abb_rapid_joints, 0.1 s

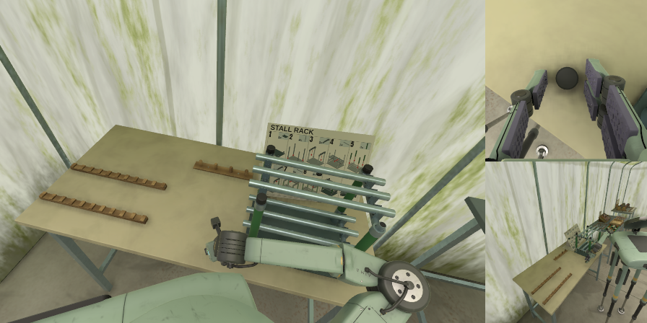R joints -13 105 -79 141 -96 72 63, 237 409 31, -4 45 -89, 100 10 0, 43. Torso joints 569. Base. Camera 145 63 781, 28 66 -70, 94 -32 9
MoveAbsJ [-12.8,104.6,-78.6,140.5,-96.1,72.4,63.1], vmax, fine, tool0;
g_MoveTo 43.0;
Set_torso [569.5];
Set_base [0.0,0.0,0.0];

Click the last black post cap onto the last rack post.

MoveAbsJ [-13.0,104.5,-79.2,140.7,-96.8,72.2,63.5], vmax, fine, tool0;
Set_base [-0.2,0.1,0.0];
